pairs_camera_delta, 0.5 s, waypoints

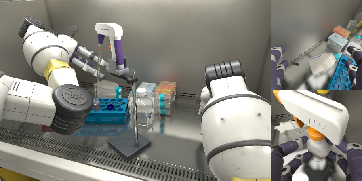R 364 100 781, 39 40 83, 84 20 -50, 50, tips 30 -40 235, 29 35 234, -29 50 235, -29 -29 232. L -203 -138 1019, 74 37 56, 44 36 -82, 202, tips 29 117 235, 29 -117 234, -29 -117 234, -29 117 234. Camera 501, -5 -91 -41

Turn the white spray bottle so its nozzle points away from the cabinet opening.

R: position x=-2 y=-1 z=+3 rotation rx=+0.9 ry=+18.7 rz=+8.2 grip=-15 thumb thumb_x=+0 thumb_y=+13 thumb_z=-3 index index_x=+0 index_y=-7 index_z=-2 middle middle_x=+0 middle_y=-13 middle_z=-3 ring ring_x=+0 ring_y=+2 ring_z=+0 | L: position x=+0 y=+0 z=+0
